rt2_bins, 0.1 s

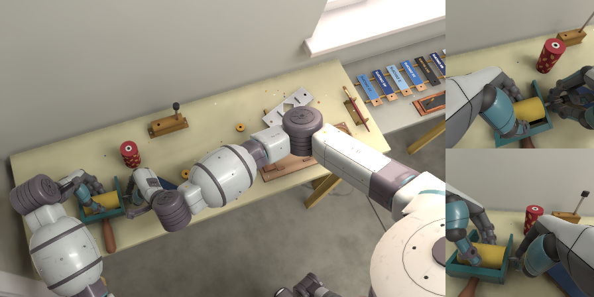R 700 223 38, 25 38 -89, 83 -55 0, 0, tips 21 46 152, 25 70 155, 9 56 78. L 747 305 40, -54 -24 -81, -82 37 44, 48, tips 20 -23 153, 29 -90 154, 6 -92 154. Base. Camera 312 326 1237, 24 -32 -91, -66 -74 8

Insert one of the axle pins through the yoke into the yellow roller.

0 128 128 128 128 128 128 249 128 125 128 127 131 128 128 128 129 128 128 128 128 128 128 140 128 130 128 128 126 128 128 125 128 128 128 128
